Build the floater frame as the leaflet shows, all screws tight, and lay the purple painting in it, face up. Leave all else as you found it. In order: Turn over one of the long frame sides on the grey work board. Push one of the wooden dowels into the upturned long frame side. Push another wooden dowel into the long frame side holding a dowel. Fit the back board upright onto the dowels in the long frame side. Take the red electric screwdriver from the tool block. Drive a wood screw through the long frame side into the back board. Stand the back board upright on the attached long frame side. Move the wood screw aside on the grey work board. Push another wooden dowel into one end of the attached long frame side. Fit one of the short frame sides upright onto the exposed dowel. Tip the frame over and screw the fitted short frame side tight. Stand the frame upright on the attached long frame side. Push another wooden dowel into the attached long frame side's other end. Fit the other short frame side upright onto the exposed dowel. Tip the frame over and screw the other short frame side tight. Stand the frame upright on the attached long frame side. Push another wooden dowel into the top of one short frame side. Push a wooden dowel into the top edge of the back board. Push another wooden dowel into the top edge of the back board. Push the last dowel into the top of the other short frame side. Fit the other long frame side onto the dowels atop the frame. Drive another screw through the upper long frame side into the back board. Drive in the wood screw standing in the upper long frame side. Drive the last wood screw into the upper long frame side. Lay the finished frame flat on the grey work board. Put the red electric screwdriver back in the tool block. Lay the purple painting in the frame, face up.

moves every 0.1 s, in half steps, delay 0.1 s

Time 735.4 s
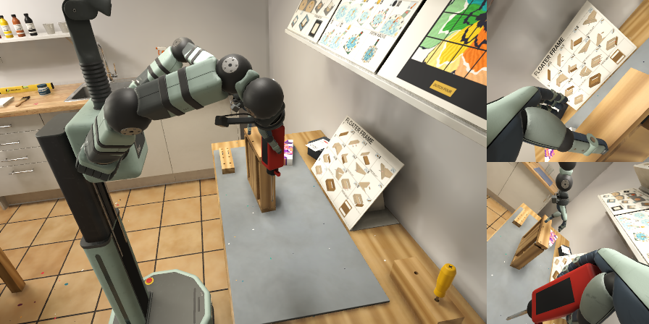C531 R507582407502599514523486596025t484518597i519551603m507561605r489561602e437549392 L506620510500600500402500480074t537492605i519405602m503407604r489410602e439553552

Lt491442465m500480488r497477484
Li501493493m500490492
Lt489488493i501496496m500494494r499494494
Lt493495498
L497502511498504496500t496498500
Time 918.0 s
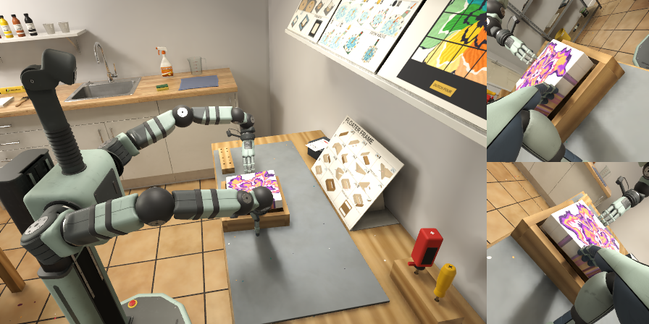C531 R497677444499600500493500600081t513469589i518610589m503611591r490611588e437610391 L493677533500600500497500600081t512531589i518390589m504389591r490389587e430613535

R489510517 L497508477
R490512519 L498512476m499485488
R490512519 L498512476r499488488
R490514519 L498512476
R488512520m498518486 L497512477
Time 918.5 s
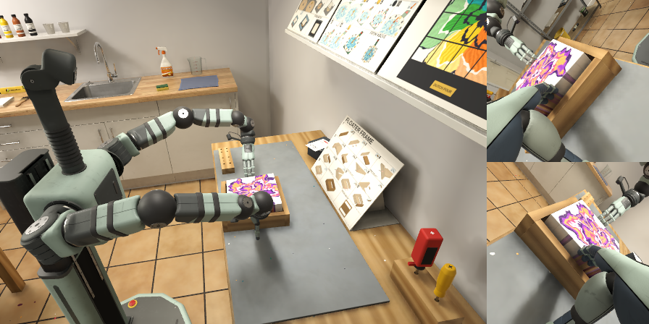C531 R497681444499600500493500600081t513469589i518610589m503610591r490611588e438612391 L493681532500600500496500600081t512531589i518390589m503390591r490389587e430615536

R488510520 L498510479m499484489
R490506519 L499504478
L498498476
hold
Lr500488489
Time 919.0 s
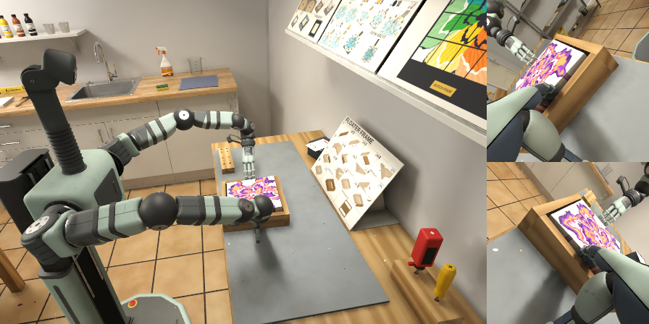C531 R497684444499600500493500600081t513469589i518610589m503611591r489611588e438614391 L492684532500600500497500600081t512531589i518390589m503389591r489389587e430617536

Rr501509491 Lm500485489
hold
R490496519 L499496478r500488490
R490498519r501509492 L499498478
R490498519 L498498476
R490498519 L498498476
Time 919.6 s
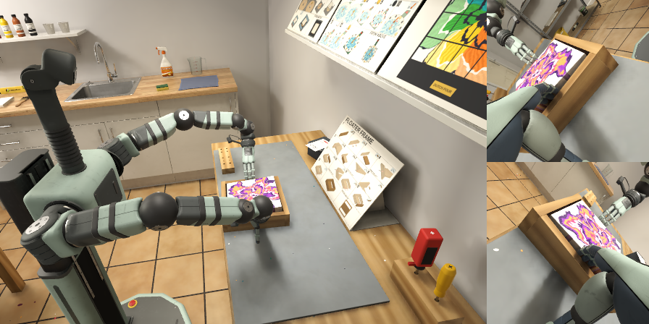C531 R497685444499600500492500600081t513469589i518610589m503611591r489611587e438614391 L493684532500600500496500600081t512531589i518390589m503389591r489389587e430617536

R490500519 L497500477
R490502519m499517486 L497500477
R496498497500500500500r501509493 L496498497500500500500
Lm500485490
Rm499514489 Lr500491492
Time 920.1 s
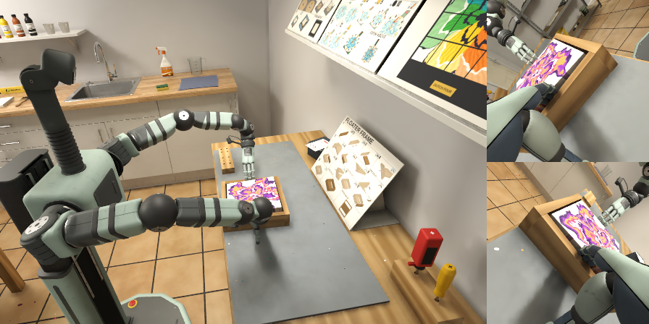C531 R497685443499600501493499600081t513469589i518611589m503613589r490614585e438614390 L492685533500600499495501600081t512531589i518389589m503386589r489386586e430618537

Ri499499501m499510492r501502498 Li499502501m500492494r500495495
Rm499509493r501501499 Li499502502m500494495r500496496
Rm499508494r501500500 Lm500495496r500497497
Ri500498501m499508494r501500500 Li500502502m500496497r500498498
R495496507i500498501m499507495r501499501 Lm500496497r500499498
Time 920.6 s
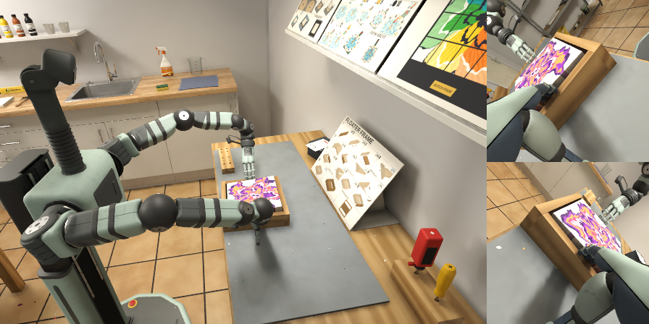C531 R497685443499600500493500600081t513469589i517611589m503616588r490616584e438614390 L492685534500600499495501600081t512531589i518389589m503384588r490384584e430618537

R496496505m499507495r500499501 L498496492i500503502m500497498r500499499
R495496503i500499501m499506496r500498501 Lm500497498r500499499
R496496500m499505496r500497502 L497496495m500497498r500499500
R496496497m499505497 L496496497m500498498r499500500
R495498496m500504497r499498502 L497496499m500498499r500501500
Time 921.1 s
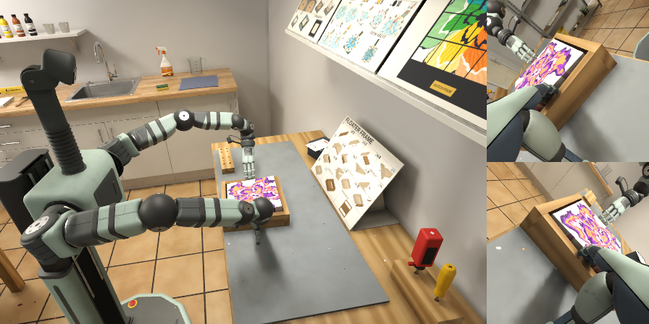C531 R497685443499600500493500600081t513469589i517610590m502615588r490613586e438614390 L492685533500600499496501600081t512531589i518390590m503386589r490386585e430618537

R496498493m501500500 L496498502m500501500r500502501
R498498492m501493504 L496498505m500504503r500503502
R497498490m501493504 L497498506m500505503
R496496488i501500500m501494503 L497496506i500501500
R498494488m500497502 L495494507i500500499r500501501
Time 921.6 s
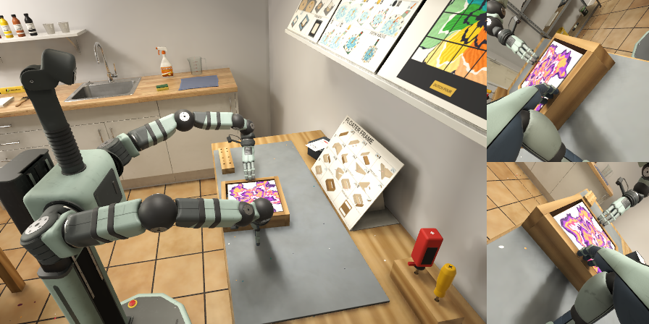C531 R497685442499600500492500600081t513469589i517609590m503613589r489611588e438614390 L493685535500600499496501600081t512531589i518391591m503387590r489388587e430618537

R498494488i500501500 L496492509m500502501
R497494490 L497494506i500498499m500501500
L496496500
hold
hold
hold
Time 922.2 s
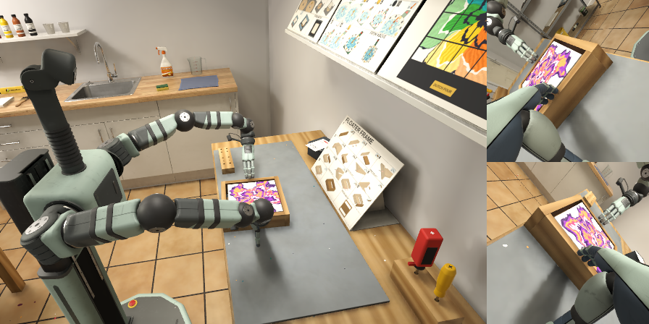C531 R497684440499600500492500600081t513469589i518610590m503610591r489611588e438613388 L492684537500600500496500600081t513531589i518390589m503390591r489389588e430618536

hold
R496498497
R495496498 L495496496
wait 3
R497476490 L496476497
R496454484 L496454497
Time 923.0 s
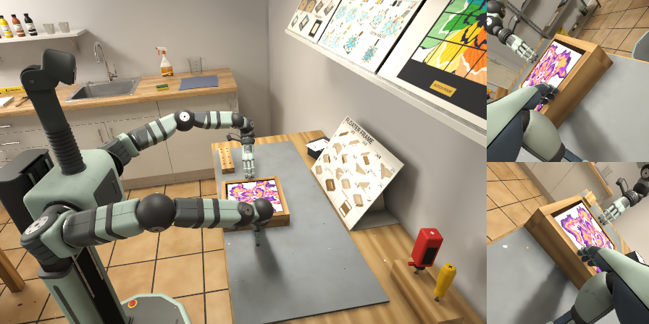C531 R496684440499600500492500600081t513469589i518610590m503610591r489611588e438612388 L492684536500600500496500600081t513531589i518390589m503390591r489389588e430618537

R496432480 L495432496
R495422478 L494420497
R498414476 L496414497e503470480
R498418476 L496418497e507476476
R498432480 L496432497
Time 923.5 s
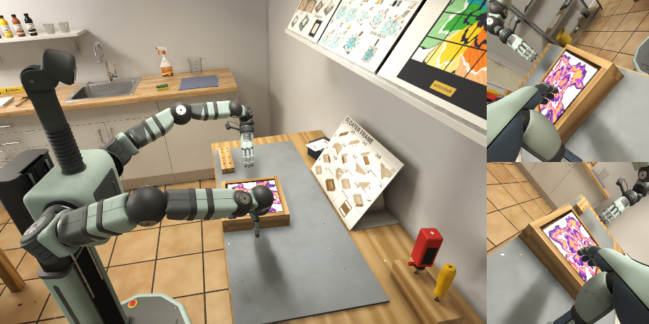C531 R496667435500600500492500600081t513469589i518610590m503610591r489611588e435603385 L492667536500600499496501600081t513531589i518390589m503390591r489389588e429609535

R499450485 L496448497
R497472490 L496472497
hold
hold
hold
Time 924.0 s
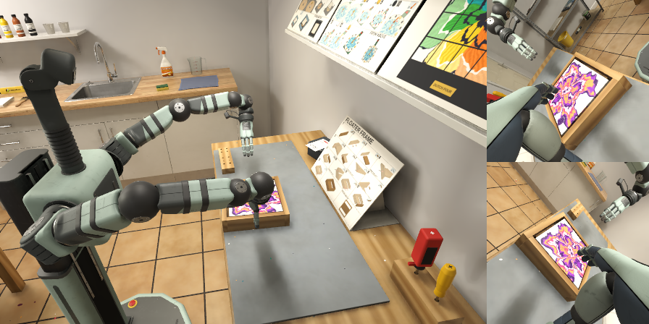C531 R497656432499600500492500600081t513469589i518610590m503610591r489611588e433599383 L492656536500600499496501600081t513531589i518390589m503390591r489389588e429605532

hold
hold
hold
hold
hold
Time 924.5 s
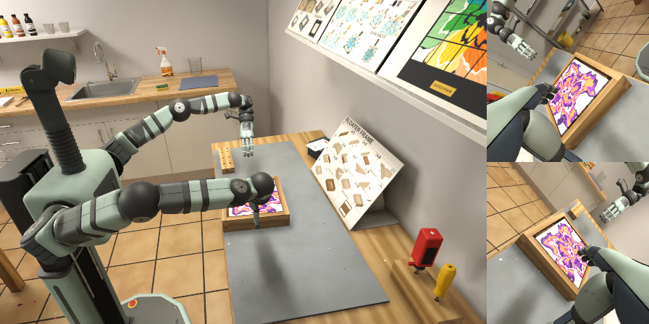C531 R497656432499600500492500600081t513469589i518610590m503610591r489611588e433599383 L492656536500600499496501600081t513531589i518390589m503390591r489389588e429605532

hold
hold
hold
hold
hold
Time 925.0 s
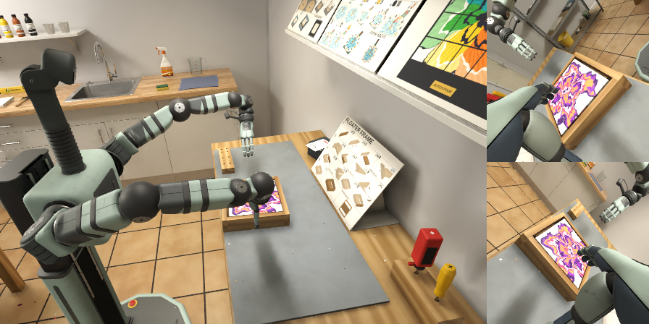C531 R497656432499600500492500600081t513469589i518610590m503610591r489611588e433599383 L492656536500600499496501600081t513531589i518390589m503390591r489389588e429605532

done
